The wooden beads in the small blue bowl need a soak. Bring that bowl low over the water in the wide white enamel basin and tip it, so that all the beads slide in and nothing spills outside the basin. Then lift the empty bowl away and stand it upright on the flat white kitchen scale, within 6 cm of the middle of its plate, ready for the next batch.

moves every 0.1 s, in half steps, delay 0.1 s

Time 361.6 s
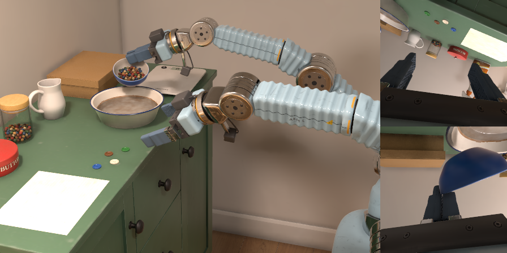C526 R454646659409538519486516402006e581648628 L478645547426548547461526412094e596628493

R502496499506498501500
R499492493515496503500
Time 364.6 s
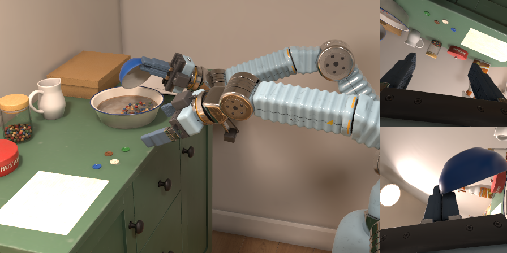C526 R466638626413460471457590505006e593639632 L478645547426548547461526412094e596628493

R503494500
hold
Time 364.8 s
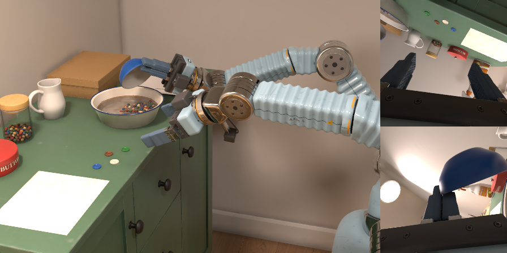C526 R466638626414459470456589506006e593640632 L478645547426548547461526412094e596628493

hold
R503496500
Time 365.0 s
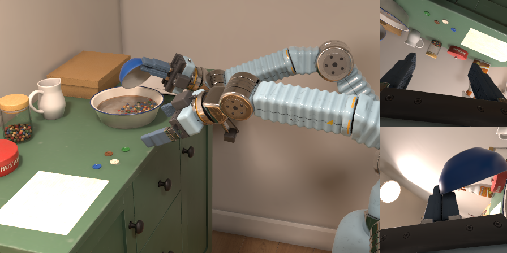C526 R466638626414459470456589506006e593640632 L478645547426548547461526412094e596628493

hold
hold
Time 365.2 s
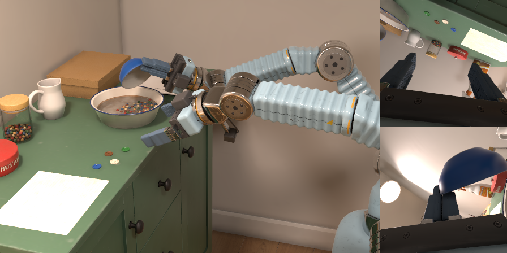C526 R466638626414459470456589506006e593640632 L478645547426548547461526412094e596628493

hold
hold
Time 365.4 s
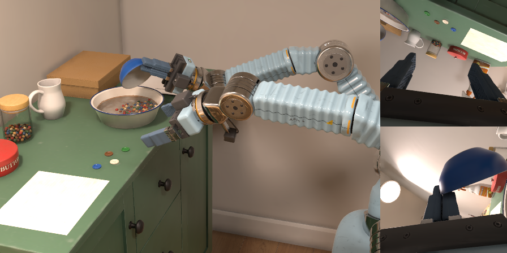C526 R466638626414459470456589506006e593640632 L478645547426548547461526412094e596628493

hold
hold
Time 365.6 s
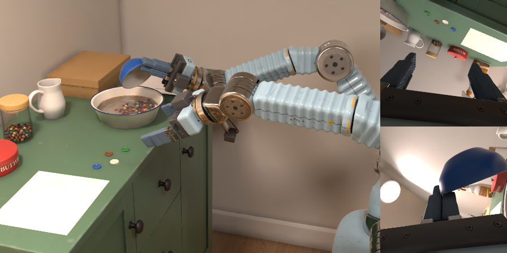C526 R466638626414459470456589506006e593640632 L478645547426548547461526412094e596628493

hold
hold
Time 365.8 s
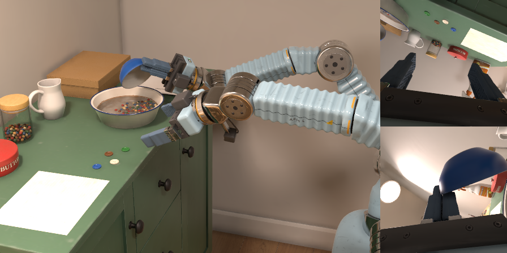C526 R466638626414459470456589506006e593640632 L478645547426548547461526412094e596628493

hold
hold
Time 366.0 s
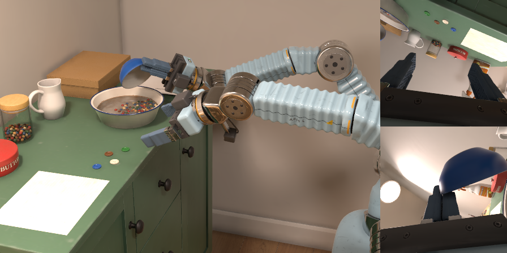C526 R466638626414459470456589506006e593640632 L478645547426548547461526412094e596628493

hold
hold
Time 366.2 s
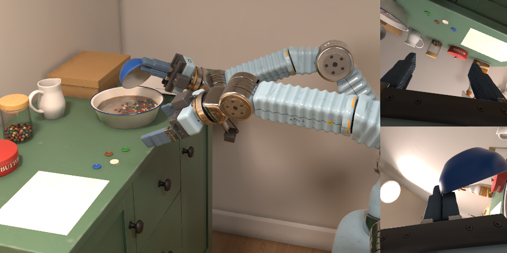C526 R466638626414459470456589506006e593640632 L478645547426548547461526412094e596628493

R501490507492504493500
R497484515482508484500
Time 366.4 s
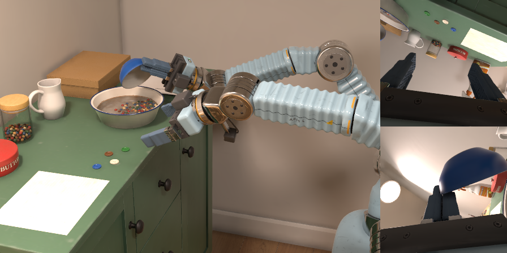C526 R466638626413460471456590505006e593640632 L478645547426548547461526412094e596628493

R496480527470512476500
R496480537460514470500
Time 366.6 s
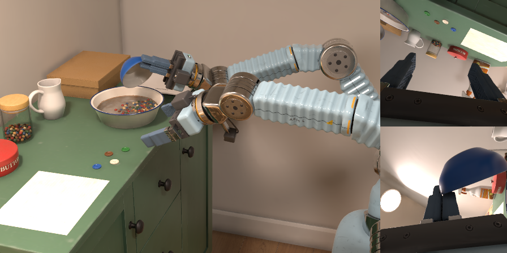C526 R465637628410464477463593499006e595638632 L478645547426548547461526412094e596628493

R501482548455516467500
R504486556454516468500
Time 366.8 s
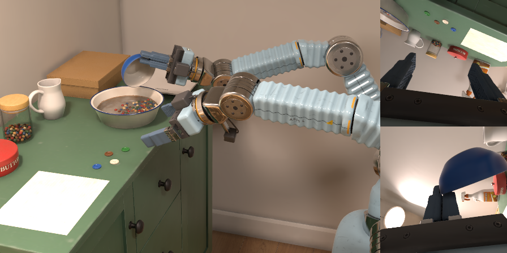C526 R465635633405472487474595485006e598636632 L478645547426548547461526412094e596628493

R508490561452516469500
R510494566450516471500
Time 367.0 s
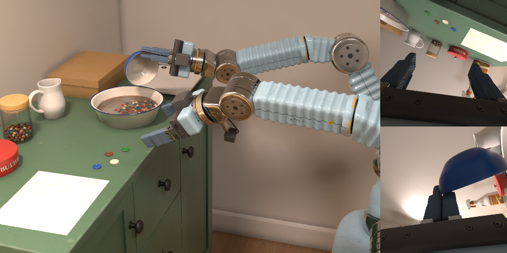C526 R465634639402482497484594470006e602635633 L478645547426548547461526412094e596628493

R514498571449516472500
R518504573450516473500
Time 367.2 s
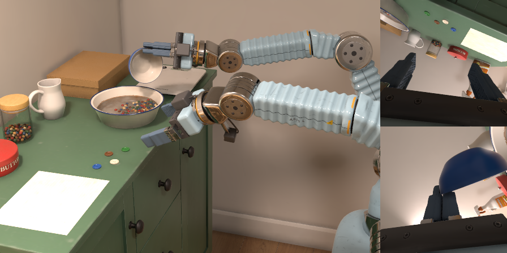C526 R466634646400493505491588453006e604634634 L478645547426548547461526412094e596628493

R520506576449518475500
R523510579448518478500
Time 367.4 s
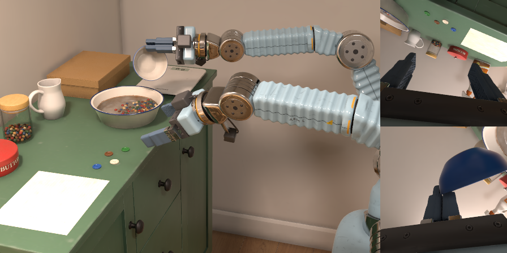C526 R468635654401505512496578437006e606633635 L478645547426548547461526412094e596628493

R525516578448516478500
R529520580447516479500
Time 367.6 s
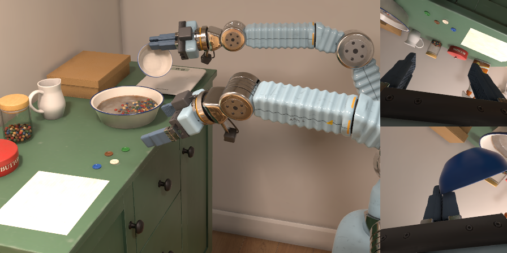C526 R470637663403516516498564423006e606634637 L478645547426548547461526412094e596628493

R530524579445516483500
R529528577446516484500
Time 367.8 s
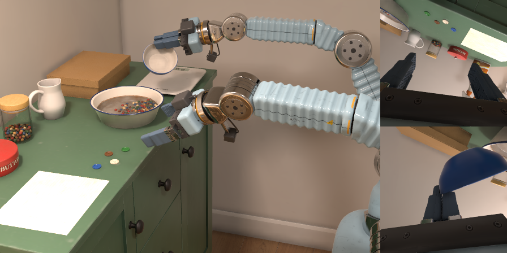C526 R474639671405527517497547412006e606634640 L478645547426548547461526412094e596628493

R529532577446516484500
R530538576445516486500
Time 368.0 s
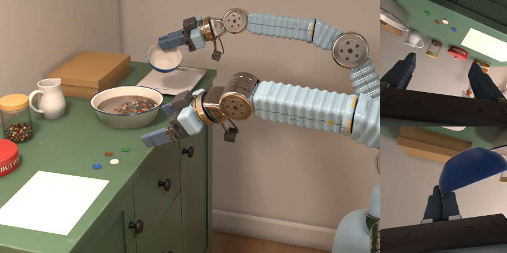C526 R477643679408536517494528404006e606636643 L478645547426548547461526412094e596628493

R528546573444516488500
R524552574446516490500
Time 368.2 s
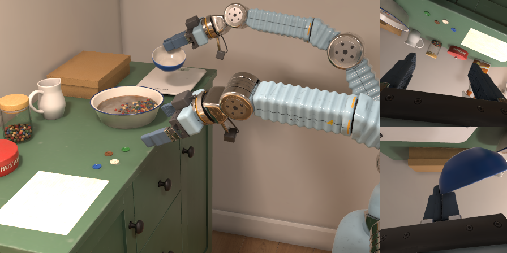C526 R480648687411543514489508401006e604638646 L478645547426548547461526412094e596628493

R513560567457512494500
R503560557472508497500
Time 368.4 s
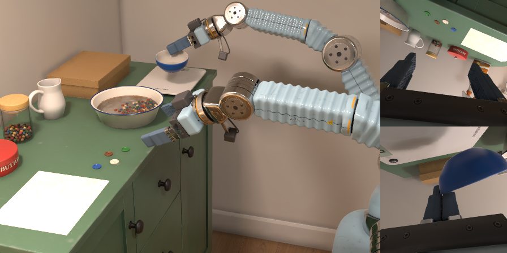C526 R482654695413548510483489402006e602641651 L478645547426548547461526412094e596628493

R496552539486506499500
R492536519494502499500
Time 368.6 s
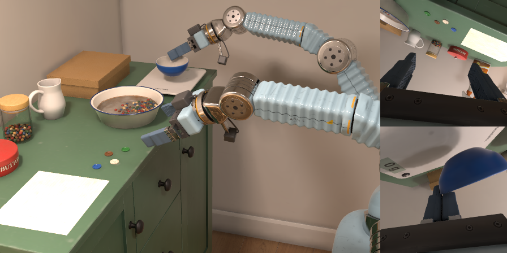C526 R482661701414550508480481404006e601644655 L478645547426548547461526412094e596628493

R495516507
hold
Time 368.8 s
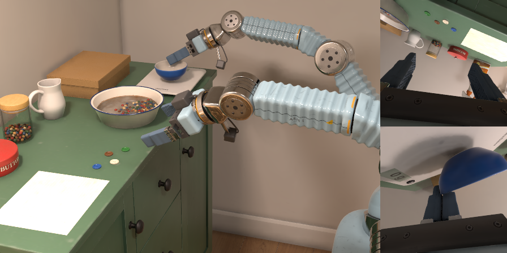C526 R481665702414550507480480404006e599646656 L478645547426548547461526412094e596628493

hold
hold
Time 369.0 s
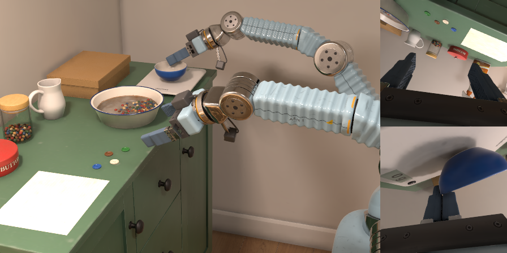C526 R481665703414550507480480404006e599647657 L478645547426548547461526412094e596628493

hold
hold
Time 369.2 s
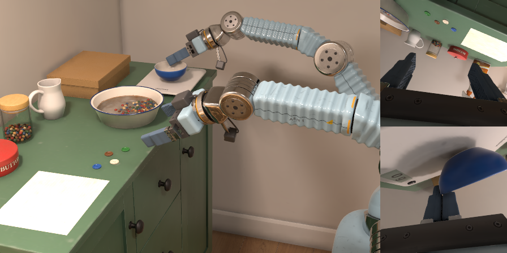C526 R481665703414550507480480404006e599647657 L478645547426548547461526412094e596628493

R500496497
R499496496
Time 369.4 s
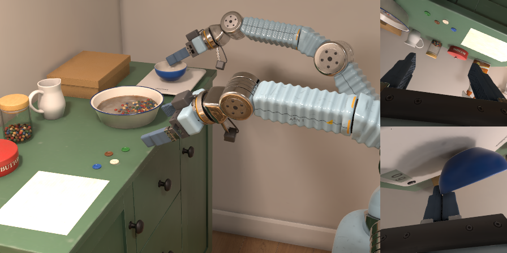C526 R481665703414550507480480404006e599647657 L478645547426548547461526412094e596628493

hold
hold
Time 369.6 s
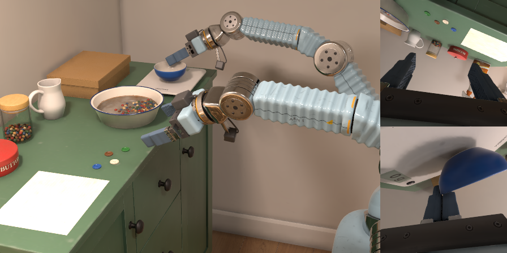C526 R480665702414550507480480404006e599647657 L478645547426548547461526412094e596628493

hold
R503498500
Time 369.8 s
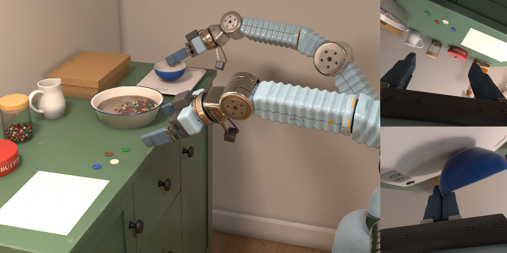C526 R480665702414550507480480404006e599647656 L478645547426548547461526412094e596628493

R503502500
R502506499
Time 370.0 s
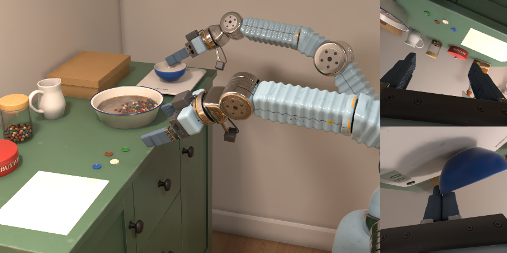C526 R480665702414550507480480404006e599647657 L478645547426548547461526412094e596628493

R502506499
R503506497
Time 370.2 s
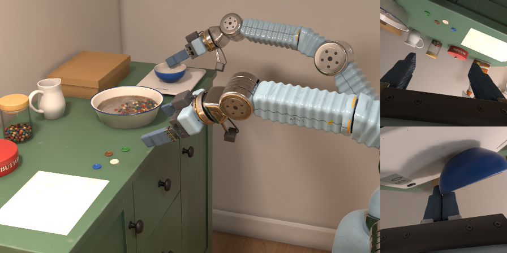C526 R480666702414550507480480404006e599646657 L478645547426548547461526412094e596628493

R503506497
R502496499
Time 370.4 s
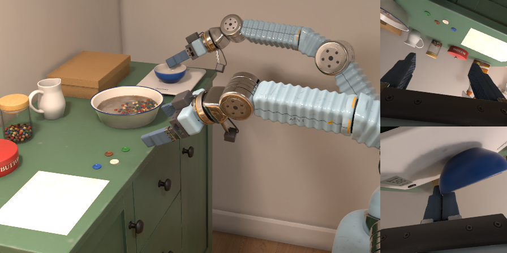C526 R480667702413549508480480404006e600646657 L478645547426548547461526412094e596628493

hold
hold
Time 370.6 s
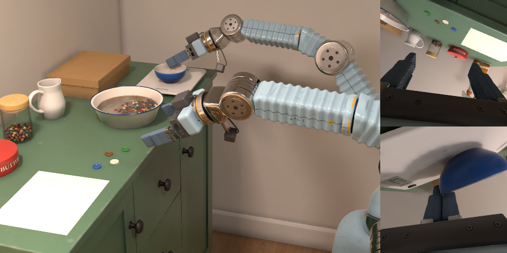C526 R480667702414550507480480404006e600646657 L478645547426548547461526412094e596628493

hold
hold
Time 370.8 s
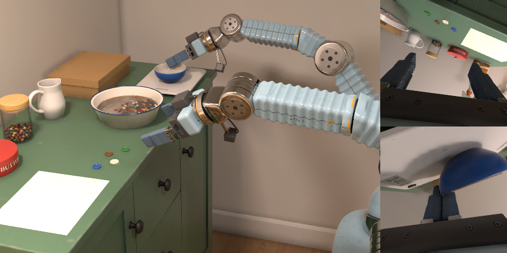C526 R480667702414550507480480404006e599646657 L478645547426548547461526412094e596628493

hold
R502496499500500500526
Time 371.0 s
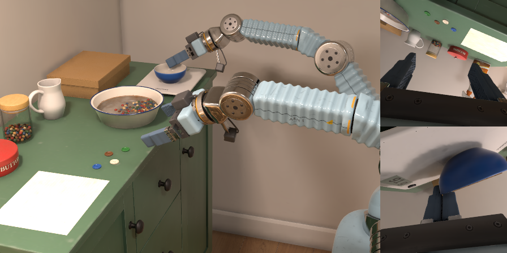C526 R480667702414550507480480404006e599646657 L478645547426548547461526412094e596628493

hold
hold
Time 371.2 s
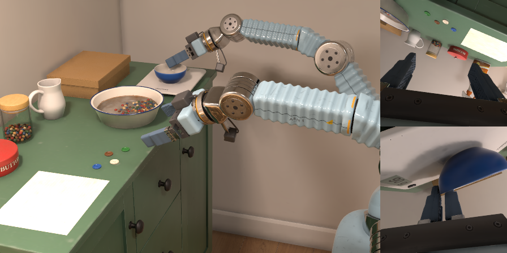C526 R480666702414550507480480404019e599646657 L478645547426548547461526412094e596628493

hold
R506494498
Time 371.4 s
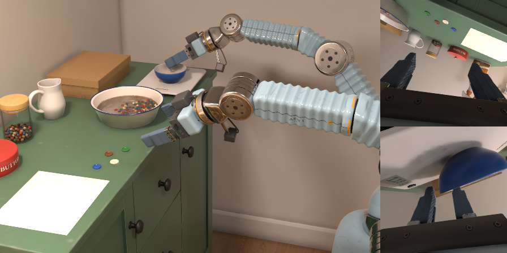C526 R480666702414550507480480404032e599646657 L478645547426548547461526412094e596628493

R520486496
R540474496
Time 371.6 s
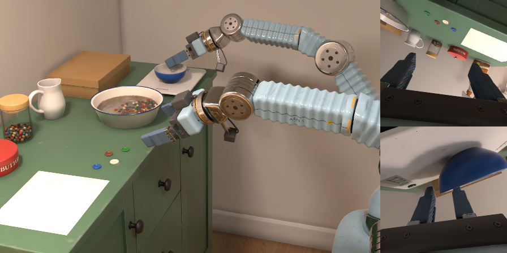C526 R481666702414550507480480404032e599646657 L478645547426548547461526412094e596628493

R562460494
R574454489500500500528
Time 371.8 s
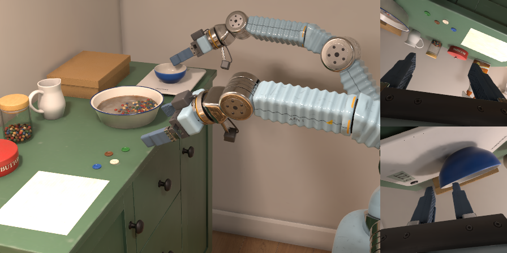C526 R486663702414550508480480404032e603643656 L478645547426548547461526412094e596628493

R578454485
R580460481499500498540
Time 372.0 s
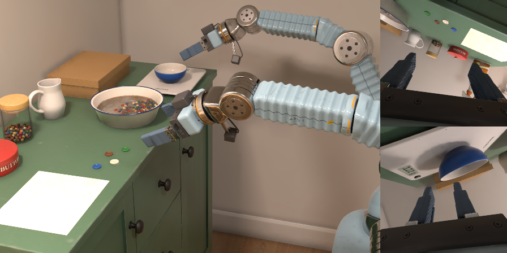C526 R494658700414550508480480404043e611639655 L478645547426548547461526412094e596628493

R576466480499500498539
R569472477500498500529
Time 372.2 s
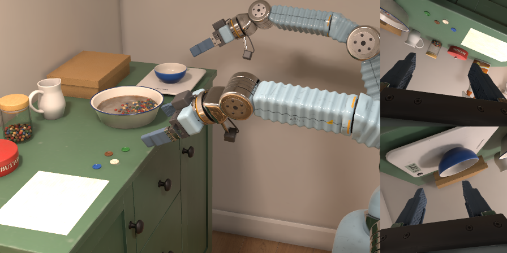C526 R503655698414550508480480404072e619635653 L478645547426548547461526412094e596628493

R553482480
R537488485
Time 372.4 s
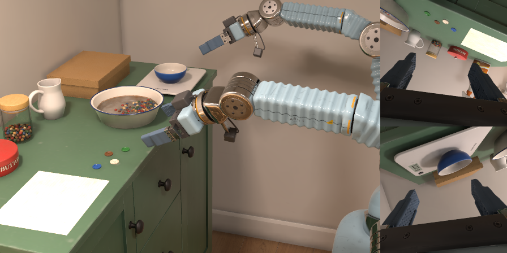C526 R509652696414550507480480404094e627632651 L478645547426548547461526412094e596628493

R519494492
hold
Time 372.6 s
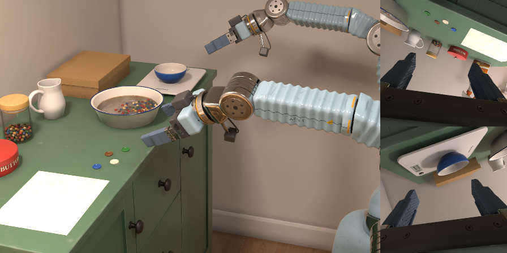C526 R513651694414550507481480404094e631631650 L478645547426548547461526412094e596628493

hold
hold
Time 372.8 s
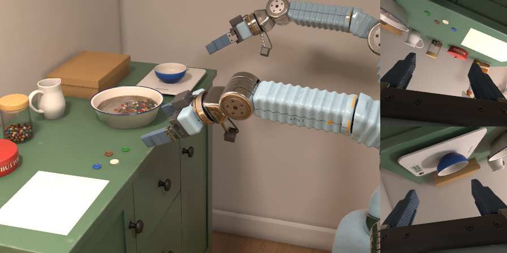C526 R513652694414550507481480404094e632631649 L478645547426548547461526412094e596628493

R502496499
hold
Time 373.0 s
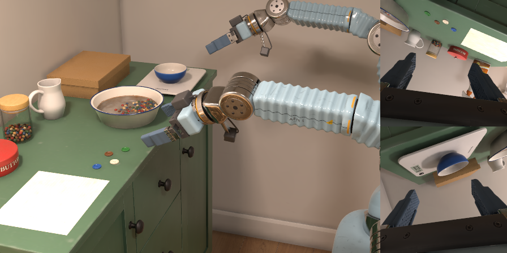C526 R513652694414550507481480404094e632631650 L478645547426548547461526412094e596628493

hold
hold
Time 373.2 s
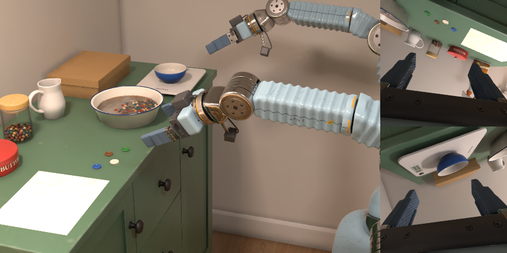C526 R513652694414550507481480404094e632631650 L478645547426548547461526412094e596628493

hold
hold
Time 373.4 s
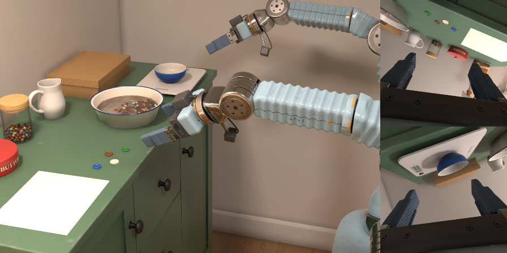C526 R513652694414550507481480404094e632631650 L478645547426548547461526412094e596628493

hold
hold
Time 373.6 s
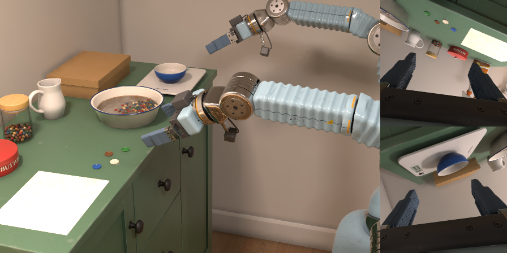C526 R513652694414550507481480404094e632631650 L478645547426548547461526412094e596628493

hold
hold
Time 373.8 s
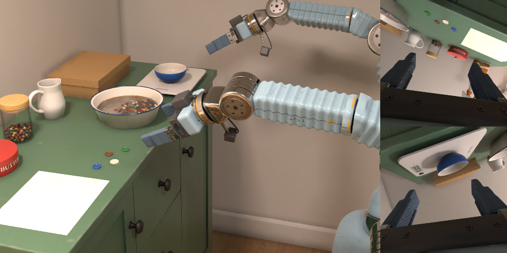C526 R513652694414550507481480404094e632631650 L478645547426548547461526412094e596628493

hold
hold
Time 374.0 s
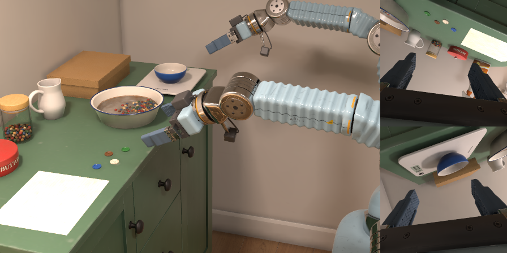C526 R513652694414550507481480404094e632631650 L478645547426548547461526412094e596628493

done
